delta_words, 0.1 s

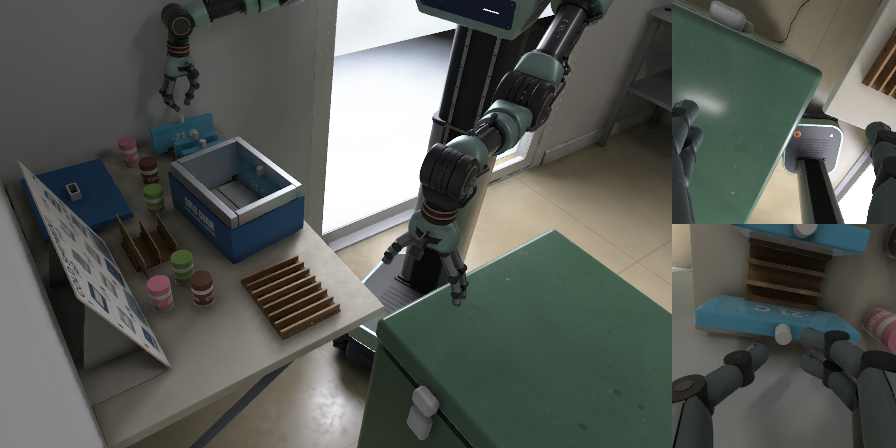R -387 804 1402, -7 100 -2, -67 -6 -74, 24, tips 0 -21 145, 12 20 147, -12 20 147. L 207 719 688, 0 100 0, -81 0 58, 126, tips 0 75 145, 12 -74 147, -12 -74 147. Base. Camera 1806, 4 66 75, 100 -7 0

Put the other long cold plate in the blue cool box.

R left 5 away 8 cw 1 tipleft 1 open 1t500500500i500500500m500500500 L down 1 near 1 B500500500
